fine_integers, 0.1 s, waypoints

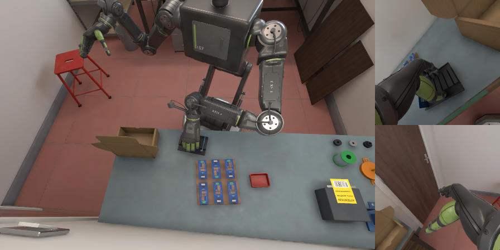R 338 -463 282, 68 40 -61, 56 -82 9, 96, tips 15 -12 123, 21 106 124, 4 106 125, -13 107 122, -28 104 102. L 436 61 21, -1 4 -100, -97 -25 0, 45, tips 15 -14 124, 21 -74 125, 4 -74 125, -13 -74 121, -28 -70 109. Base. Camera 691 263 813, -37 -28 -88, -48 87 -8
33758,-46316,28167,-25276,-8384,-12851,9600,1493,-1204,12306,2112,10564,12424,394,10632,12533,-1255,10667,12163,-2814,10435,10223,43560,6135,2081,-24613,19039,542,4547,1482,-1383,12447,2121,-7419,12542,409,-7441,12530,-1272,-7437,12133,-2759,-7040,10920,0,0,0

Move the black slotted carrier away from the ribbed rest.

33843,-46355,28124,-25284,-8393,-12850,9600,1492,-1200,12307,2112,10562,12425,393,10631,12533,-1256,10666,12164,-2815,10434,10224,43481,6163,1721,-24632,19067,638,4977,1482,-1083,12447,2121,-7719,12542,409,-7741,12530,-1272,-7737,12133,-2759,-7440,10920,53,-26,0
